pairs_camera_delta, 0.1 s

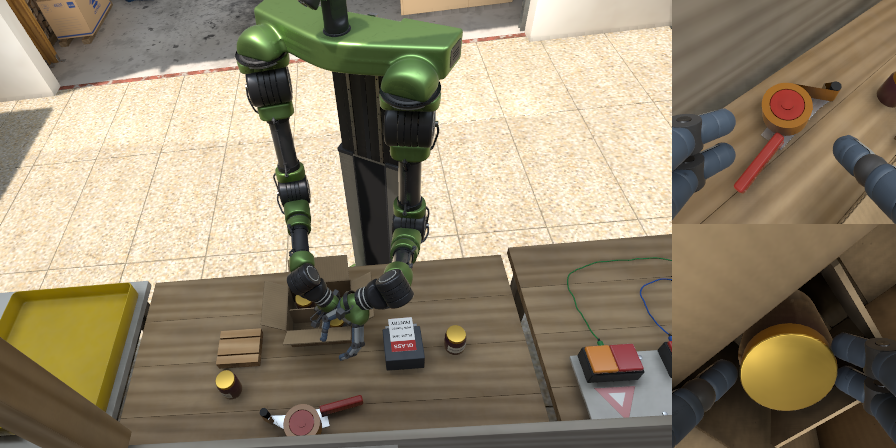R 0 306 1577, 15 53 83, -84 -37 40, 58, tips 0 -38 145, 12 37 146, -12 38 147. L -2 319 1282, -43 87 23, -71 -49 51, 60, tips 0 39 146, 12 -38 146, -12 -38 146. Base. Camera 2273, -12 -64 -76

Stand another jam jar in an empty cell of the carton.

R: position x=-1 y=-7 z=-9 grip=+1 thumb thumb_x=+0 thumb_y=+0 thumb_z=+0 index index_x=+0 index_y=+0 index_z=+0 middle middle_x=+0 middle_y=+0 middle_z=+0 | L: position x=+2 y=+5 z=-1 rotation rx=+0.9 ry=-1.0 rz=-1.3 grip=+6 thumb thumb_x=+0 thumb_y=+4 thumb_z=+0 index index_x=+0 index_y=-5 index_z=+0 middle middle_x=+0 middle_y=-5 middle_z=+0 | base forward=+0 left=+0 turn_left=+0.0
